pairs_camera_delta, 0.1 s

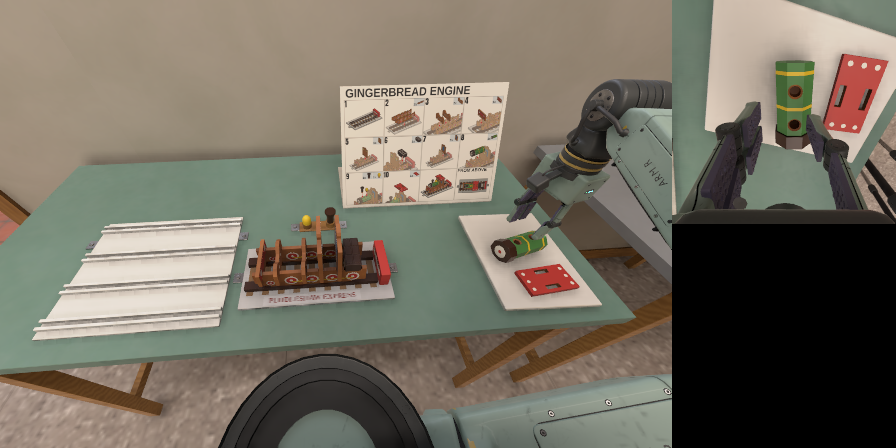R 413 -3 553, 0 67 74, 31 71 -64, 45. Base. Head -5 48. Camera 500, 0 -67 -74

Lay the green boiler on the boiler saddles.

position x=+4 y=+13 z=-1 rotation rx=-0.1 ry=-0.1 rz=+0.0 grip=+19 | base forward=+0 left=+0 turn_left=+0.0
